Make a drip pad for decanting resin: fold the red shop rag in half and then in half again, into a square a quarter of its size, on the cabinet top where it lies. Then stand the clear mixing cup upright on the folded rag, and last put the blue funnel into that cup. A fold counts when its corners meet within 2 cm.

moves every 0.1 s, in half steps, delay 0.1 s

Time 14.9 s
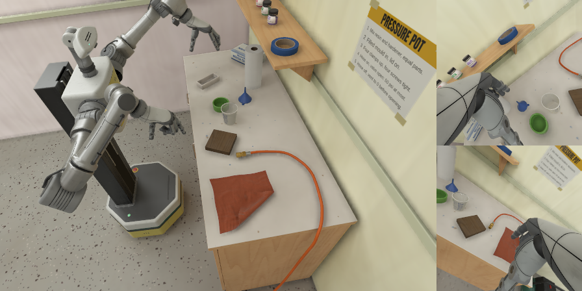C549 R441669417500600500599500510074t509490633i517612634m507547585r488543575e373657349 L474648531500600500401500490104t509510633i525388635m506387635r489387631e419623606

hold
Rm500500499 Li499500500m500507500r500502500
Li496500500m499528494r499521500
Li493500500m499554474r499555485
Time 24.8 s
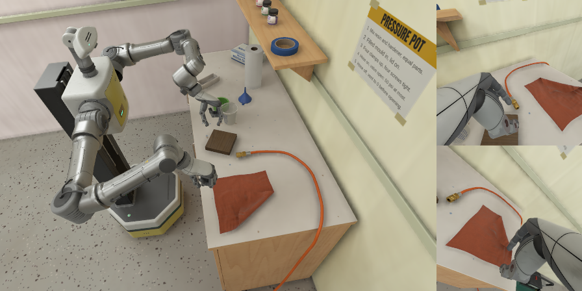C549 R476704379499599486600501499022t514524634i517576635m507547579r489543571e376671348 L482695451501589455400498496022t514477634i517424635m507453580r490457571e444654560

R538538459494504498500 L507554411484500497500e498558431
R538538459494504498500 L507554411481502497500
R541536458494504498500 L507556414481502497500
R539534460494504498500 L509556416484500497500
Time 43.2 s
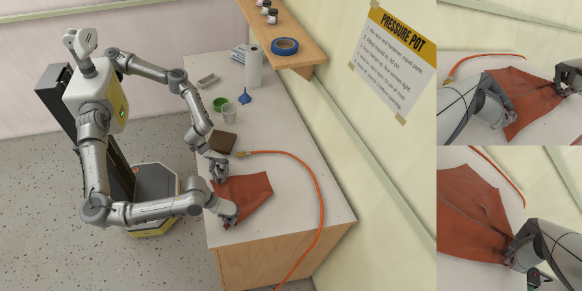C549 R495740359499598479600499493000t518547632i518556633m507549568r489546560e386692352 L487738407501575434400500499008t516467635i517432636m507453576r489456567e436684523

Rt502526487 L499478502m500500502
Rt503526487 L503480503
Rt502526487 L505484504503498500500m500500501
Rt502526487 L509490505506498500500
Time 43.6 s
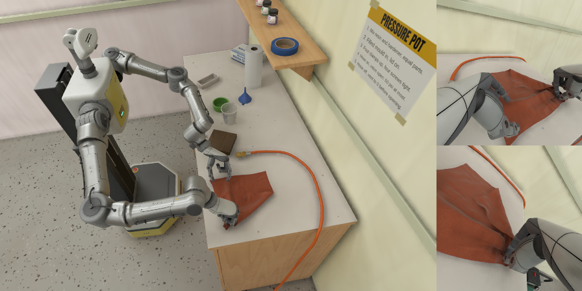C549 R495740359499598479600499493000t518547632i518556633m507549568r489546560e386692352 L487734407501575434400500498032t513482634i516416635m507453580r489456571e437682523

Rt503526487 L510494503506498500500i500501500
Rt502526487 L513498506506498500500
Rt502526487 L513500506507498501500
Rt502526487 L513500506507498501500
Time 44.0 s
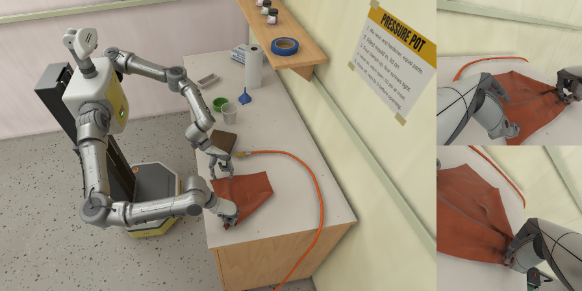C549 R495740359499598479600499493000t518547632i518556633m507549568r489546560e386692352 L490733408502578437400500497032t513483634i516416635m507453580r489456572e437680521

Rt502526487 L512500505506498500500
Rt503526487 L509500505504498498500
Rt502526487 L509498505503498500500
Rt502526487 L505498504503498500500
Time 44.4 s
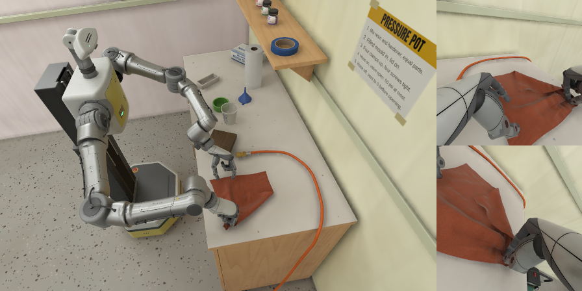C549 R495740359499598479600499493000t518547632i518556633m507549568r489546560e386692352 L493734409503580440400500496032t513483634i516416635m507453580r489456572e436680519

Rt502526487
Rt503526487
Rt502526487
Rt502526487
Rt502526487
Rt502526487 L499500502
Rt502526487
Rt502526487
Rt503526487 L499498502
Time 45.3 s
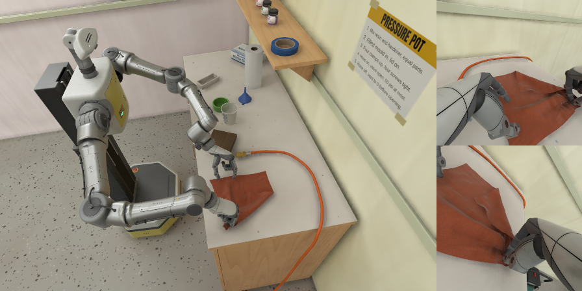C549 R495740359499598479600499493000t518547632i518556633m507549568r489546560e386692352 L494734409503581441400500495032t513483634i516416635m507453580r489456572e435679519

Rt502526487
Rt502526487
Rt502526487 L492502501502500501500
Rt502526487 L479508498503500503500
Rt503526487 L470516495505502504500
Rt503526487 L473520495505502504500
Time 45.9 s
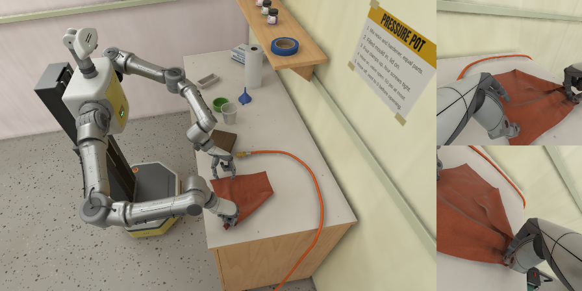C549 R495740359499598479600499493000t518547632i518556633m507549568r489546560e386692352 L491735409502582442400499495032t513483634i516416635m507453580r489456572e435679518

Rt502526487 L480518499505500504500e492522494
Rt502526487
Rt502526487
Rt503526487
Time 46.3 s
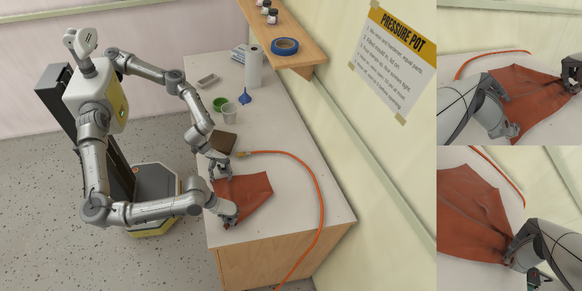C549 R495740359499598479600499493000t518547632i518556633m507549568r489546560e386692352 L488738408500583444400497495032t513483634i516416635m507453580r489456572e434682518

Rt502526487
Rt502526487 L497502500
Rt502526487 L497508500
Rt502526487 L499508502
Rt502526487
Rt502526487 L499500502
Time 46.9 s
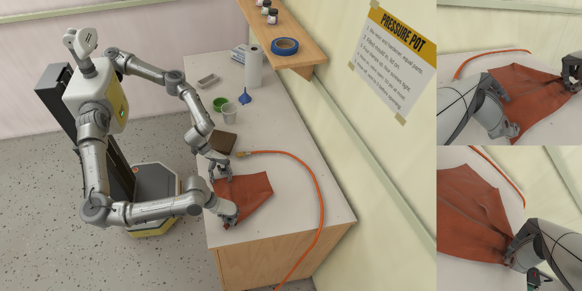C549 R495740359499598479600499493000t518547632i518556633m507549568r489546560e386692352 L488739408500583444400497495032t513483634i516416635m507453580r489456572e434683517

Rt502526487 L499502502
Rt502526487 L499504502t500499500
Rt502526487 Lt500499499
Rt502526487 L499506502
Rt502526487
Rt502526487 Lt500499500
Rt502526487
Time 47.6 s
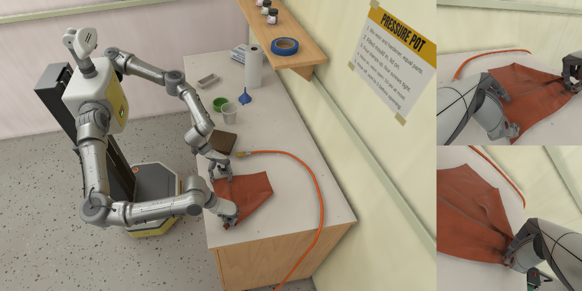C549 R495740359499598479600499493000t518547632i518556634m507549568r489546560e386692352 L488740408500583444400497495031t513482634i517417635m507453580r489456572e434683517

Rt502526487 Lt500497500i499503500
Rt502526487 Lt501496500i500505500
Rt502526487 L497506500
Rt502526487
Rt502526487 Lt500496501i499505500
Rt502526487 Li499505500
Rt502526487
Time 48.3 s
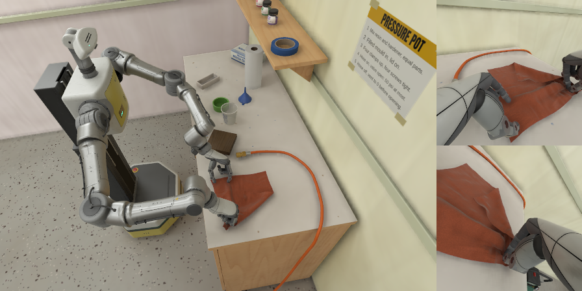C549 R495740359499598479600499493000t518547632i518556634m507549568r489546560e386692352 L488740408500583444400497495028t514480634i517419636m507453580r489456572e434683517

Rt502526487 L497506500500500500500t501495500i500506500
Rt503526487 Lt501494500i500506500
Rt502526487 L498508499t501493500i500507500
Rt502526487 L500508500i500507499
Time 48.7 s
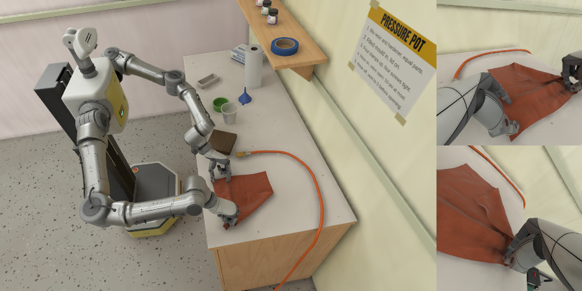C549 R495740359499598479600499493000t518547632i518556634m507549568r489546560e386692352 L488739409500583444400497496024t514478635i517424636m507453580r489456572e434683517

Rt503526487 Lt501492499i500507499
Rt503526487 L500506500t501492499i500506500
Rt503526487 Lt501491499
Rt503526487 Li500504500
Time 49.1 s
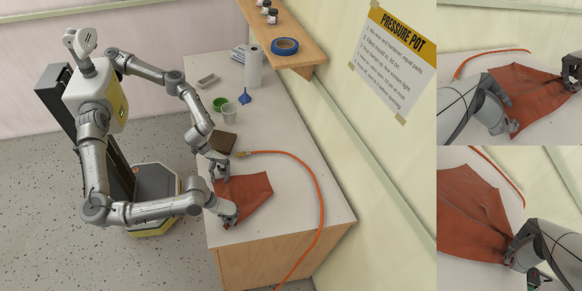C549 R495740359499598479600499493000t518547632i518556634m507549568r489546560e386692352 L488740408499583444400496496017t514475635i517432635m507453580r489456572e434683517

Rt503526487 Lt501494500i500506500
Rt503526487 L499506502t501495500
Rt503526487 L499508502t501494500i501506500
Rt503526487 Lt501493500i501507500
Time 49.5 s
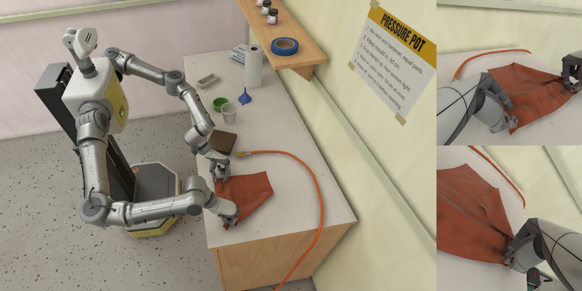C549 R495740359499598479600499493000t518547632i518556634m507549568r489546560e386692352 L488740408500583444400497495008t515469635i517437636m507453580r489456572e434683517

Rt503526487 Li501506500
Rt503526487 Lt501492500i501507499
Rt503526487 Lt502491499i501506498
Rt503526487 Lt502490499
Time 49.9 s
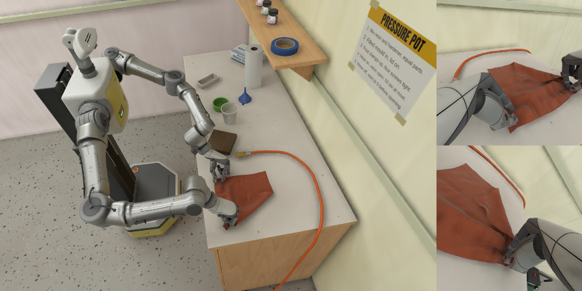C549 R495740359499598479600499493000t518547632i518556634m507549568r489546560e386692352 L487739408500583444400496496002t516466636i518445636m507453580r489456572e434683517

Rt503526487 Lt502489499
Rt503526487
Rt503526487 Lt502488499
Rt503526487 Lt502487498
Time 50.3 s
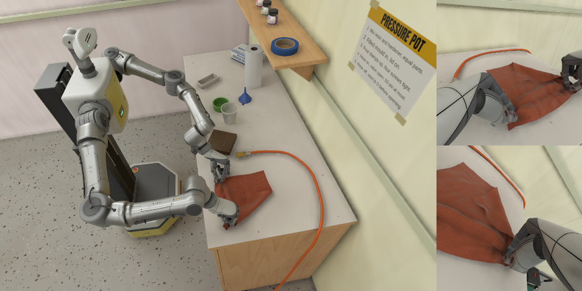C549 R495740359499598479600499493000t518547632i518556634m507549568r489546560e386692352 L487739408499583444400496496000t516463636i518446635m507453580r489456572e434683517

Rt503526487
Rt503526487 Lt503479493i502510496m500500499r500500499
Rt503526487 Lt504467487i504522490m500500496r500500497
Rt503526487 Lt506456479i506533482
Rt503526487 Lt506457479m500500497r500500497
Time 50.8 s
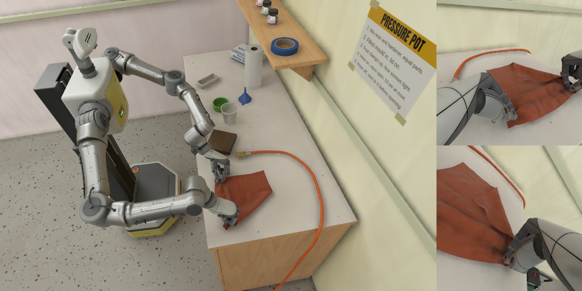C549 R495740359499598479600499493000t518547632i518556634m507549568r489546560e386692352 L487739408499583444400496496000t517460637i518446635m507453578r489456570e434683517

Rt503526487 L502508501t506457479m500500497r500500497
Rt503526487 Lt506457480m500500497r500500497
Rt503526487 Lt506457480m500500497r500500497
Rt503526487 Lt506457480m500500497r500499497
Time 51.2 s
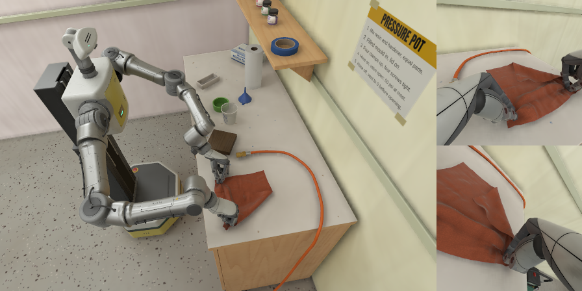C549 R495740359499598479600499493000t518547632i518556634m507549568r489546560e386692352 L487740408500583444400496496000t517460637i518446635m507453574r489456566e434683517

Rt503526487 Lt506457480m500500497r500499497
Rt503526487 Lt506457480m500500497r500499497
Rt503526487 L502510501t506457480m500500497r500499497
Rt503526487 Lt506457480m500499498
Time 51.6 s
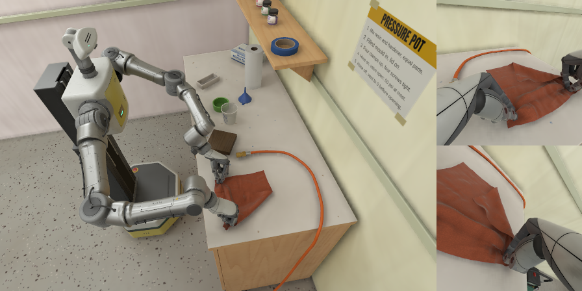C549 R495740359499598479600499493000t518547632i518556634m507549568r489546560e386692352 L487740408500583444400497496000t517460637i518446635m507453570r489455562e434683517

Rt503526487 L502508501t506457480m500499498r500499499
Rt503526487 Lt506457480r500499499
Rt503526487 Lt506457480
Rt503526487 L502510501t506457480
Rt503526487 Lt506457480
Rt503526487 L502508501t506457480
Rt503526487 Lt506457480
Rt503526487 Lt506457480
Rt503526487 Lt506457480
Rt503526487 Lt506457480
Rt503526487 Lt506457480
Rt503526487 Lt506457480
Rt503526487 Lt506457480
R500500500t503526487 L504502501t506457480
R503484500500500503500t503526487 L506484502t506457480e499480492
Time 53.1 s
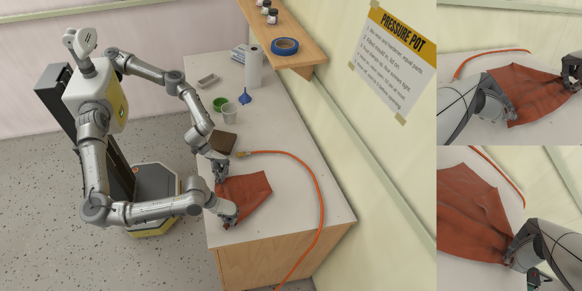C549 R495740359499598479600499493000t518547632i518556634m507549568r489546560e386692352 L488739408500583444400497496000t517460637i518446635m507452568r489454560e434683517

R510462503t503526487 L512464505501498496500t506457480e501458493
R516442509498500499500t502524489i505476487 L518442510500500494500t506459482i506529484e503446500
R524430518497500495500t502524488i505475487 L523432517498500493500t504467487i504522489m500499499r500499500e505452504
R537428524496500492500t499495503i499505502m500498509r500498508 L536430525498500490500t503475492i502514494
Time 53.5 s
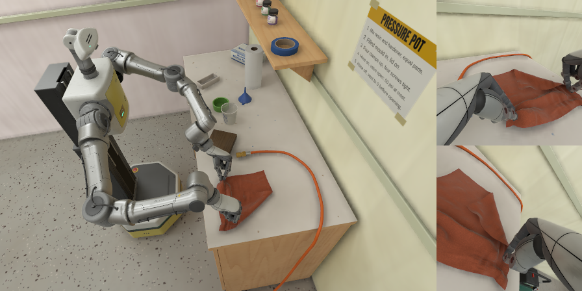C549 R498732360499598479600500493000t518547632i518557634m507549568r489546560e389690352 L492732409502583444400499495000t517460637i518446635m507452568r489454560e435676517

R530454520t500498502i500501502m499498512r500497511 L529454519498502493500t503475492
R515480510t500500502i500499501 L515480510498502496500t503475492i503515494
Ri500496500 L499498502t503473491i503517493m500501501
R496498499t501511496i502488495m500501500r500501500 Lt503475492i503516494
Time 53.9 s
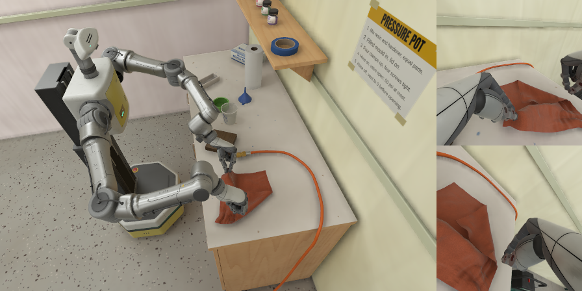C549 R504724363501598478600497493000t517544635i518558636m506547579r489543571e394688354 L497724412505582443400503496000t517459637i519444636m507451567r489453560e436670520

Rt503525489i505475488m500500497r500500497 Lt503477492
Rt502516494i503484494 Lt502478492
Rt501506498i501495498m500500497r500500497 L497498503t503477492
Rt501503499i501497499m501500497r500500497 Lt503477492
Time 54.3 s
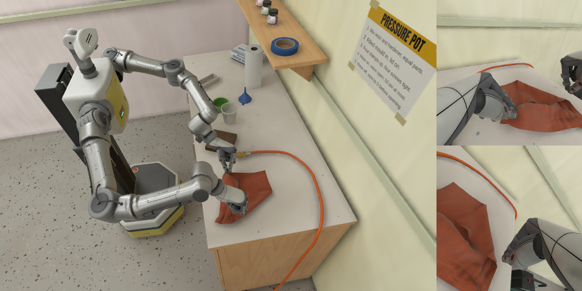C549 R503724363502598478600497493000t518546634i518557636m506547577r489544568e394688354 L497724412505582443400503496000t517457636i523444636m507452568r489453560e437670520

Rm501500497r500500497 Lt503477492
Rt500503498i500497499m500500497r500500498 Lt503477492
R493498502503502500500t500497499i500502500m499500500r500500501 Lt503477492
R487502502506504500500t498486500i499513501m500500504r500500504 Lt503477492
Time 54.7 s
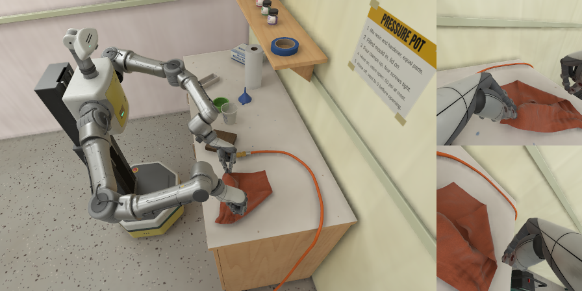C549 R503724363502598478600497493000t518545634i518558636m507547573r489544565e394688354 L497724412505582443400503496000t517457636i523444636m507452568r489453560e436670520

R482506503508506499500t496479500i498521501m500500506r500500506 Lt503477492
R479508503513508500500i498518500m500500505 Lt503477492
R477510502514508502500 Lt503477492
R476512501516508500500 Lt503477492
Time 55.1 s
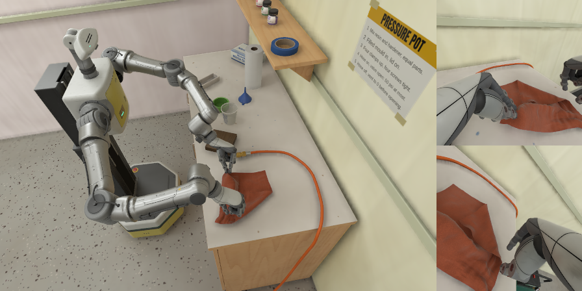C549 R500726363501599485599498488021t514525634i516577636m507547579r489544571e391688353 L497724412505582443400503496000t517457636i523444636m507452568r489453560e436670520

R475512502514508499500m500500501 Lt503477492
R475512502514510499500 Lt503477492
R477514502513508500500 Lt503477492
R482518503510506501500 Lt503477492
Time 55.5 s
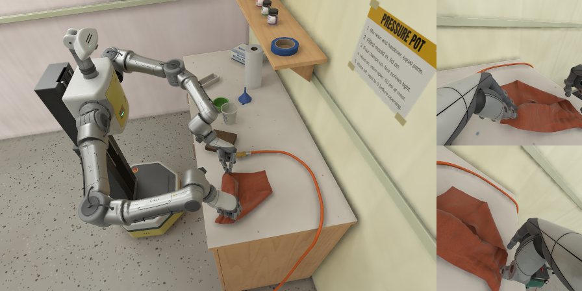C549 R495729364500600496598499481024t514523634i516579636m507547580r489544571e386689352 L497724412505582443400503496000t517457636i523444636m507452568r489453560e436670520

R489518504506504500500t500501500 Lt503477492
R493520502503502500500 Lt503477492
R496520502 Lt503477492
R496520502 Lt503477492
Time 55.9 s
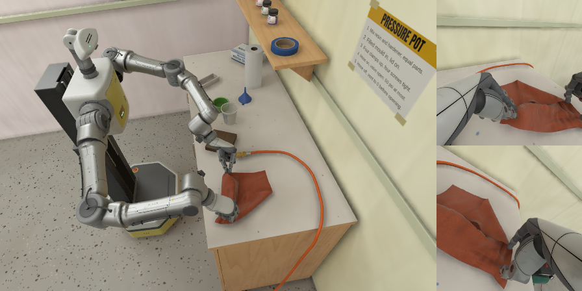C549 R493734364500600500598500479023t514524634i516579636m507547580r489544571e384691351 L497724412505582443400503496000t517457636i523444636m507452568r489453560e436670520

R496518502i500499500 Lt503477492
R496514502 Lt503477492
R499508502 Lt503477492
Lt503477492
